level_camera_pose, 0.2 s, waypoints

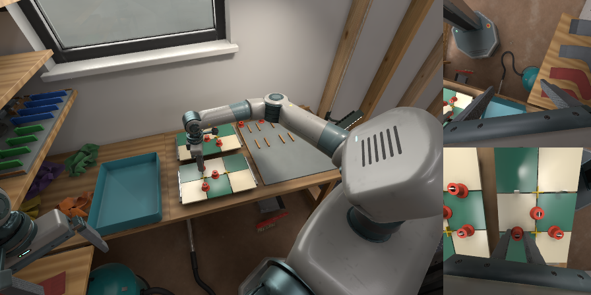R -143 742 631, 0 100 0, 6 0 -100, 35. L -372 502 137, 0 100 0, -76 0 -65, 128. Base. Camera 817, -4 70 71, 100 6 0
R464685408500600500506500400035 L407625284500600500424500435128 B500500500

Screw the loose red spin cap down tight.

R464685408500600500509500400035 L407625284500600500425500434128
